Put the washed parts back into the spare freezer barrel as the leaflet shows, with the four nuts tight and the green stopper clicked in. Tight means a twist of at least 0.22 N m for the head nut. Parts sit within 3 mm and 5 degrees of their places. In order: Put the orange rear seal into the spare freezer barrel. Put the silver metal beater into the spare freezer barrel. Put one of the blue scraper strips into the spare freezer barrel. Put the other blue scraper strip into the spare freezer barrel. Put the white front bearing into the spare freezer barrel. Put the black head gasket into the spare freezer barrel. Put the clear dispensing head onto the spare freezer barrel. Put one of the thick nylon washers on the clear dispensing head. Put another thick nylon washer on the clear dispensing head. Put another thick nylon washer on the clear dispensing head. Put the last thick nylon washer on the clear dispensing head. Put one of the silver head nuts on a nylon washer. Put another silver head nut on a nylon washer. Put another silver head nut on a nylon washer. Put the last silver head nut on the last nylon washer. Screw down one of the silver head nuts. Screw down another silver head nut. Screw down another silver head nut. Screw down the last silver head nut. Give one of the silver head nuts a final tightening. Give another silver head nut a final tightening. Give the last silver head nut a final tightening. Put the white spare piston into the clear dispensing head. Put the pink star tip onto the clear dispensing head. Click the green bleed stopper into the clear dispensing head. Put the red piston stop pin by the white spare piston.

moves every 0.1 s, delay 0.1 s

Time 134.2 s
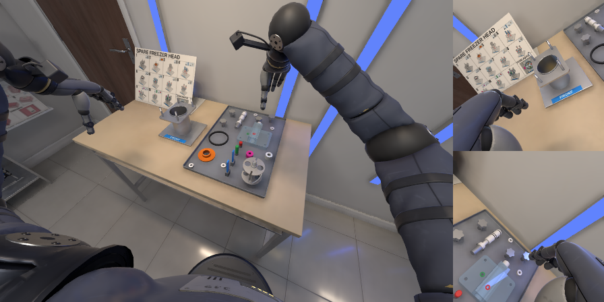C549 R531560369500600500521500598096t515488623i521606624m504606625r487607622l472604602e584550303 L410564344500600500480500402096t515512623i521394624m504394625r487393622l472396602e373573275 E512549

hold
R500499500 L500499500
R500495500e500496500 L500495500e500496500
R500491500e500491500 L500491500e500491500
R500487499e500487500 L500487499e500487500
R501483499e500483500 L501483499e500483500
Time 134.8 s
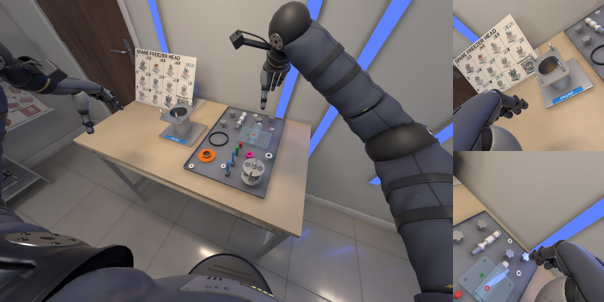C549 R531560369500600500521500598096t515488623i521606624m504606625r487607622l472604602e584550303 L410564344500600500480500402096t515512623i521394624m504394625r487393622l472396602e373572275 E512549

R500478500e500479500 L501479500e500479500
R500476500e499477500 L500476500e499476500
R500476500e499477500 L500475500e499476500
R500477500e500478500 L500477500e499477500
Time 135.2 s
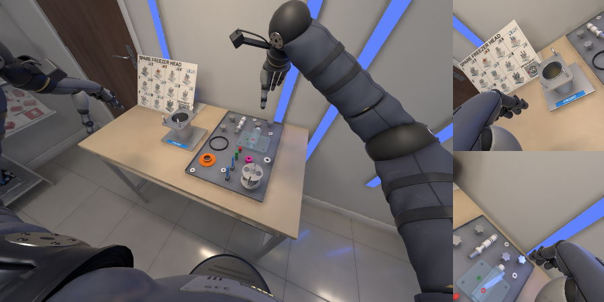C549 R531559369500600500521500598096t515488623i521606624m504606625r487607622l472604602e584548303 L410563344500600500480500402096t515512623i521394624m504394625r487393622l472396602e372570275 E512549

R500479500e500479500 L500479500e500479500
R500480500e500480500 L500480500e500480500
R500479499e500480500 L500479500e500480500
R501479499e500480500 L500478500e500479500
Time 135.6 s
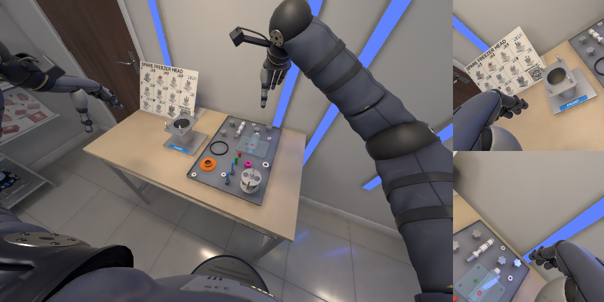C549 R531558369500600500521500598096t515488623i521606624m504606625r487607622l472604602e584547303 L410563344500600500480500402096t515512623i521394624m504394625r487393622l472396602e372569275 E512549

R501478500e500479500 L500478499e500478500
R501480500e500479500 L500480499e500480500
R500481500e500481500 L500481500e500481500
R500481500e500481500 L500481500e500481500
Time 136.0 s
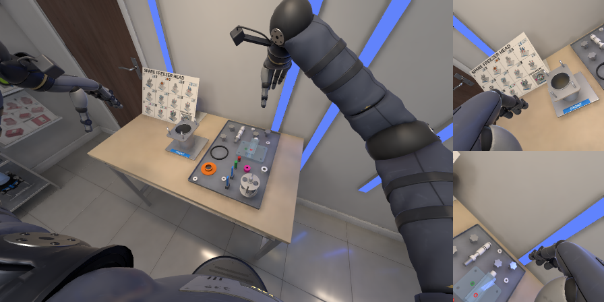C549 R531558369500600500521500598096t515488623i521606624m504606625r487607622l472604602e584547303 L410562344500600500480500402096t515512623i521394624m504394625r487393622l472396602e372569275 E512549

R500481500e500481500 L501481500e500481500
R500481500e500481500 L501481500e501482500
R500480499e500480500 L500479500e501480500
R500479499e500478500 L500478500e500479500
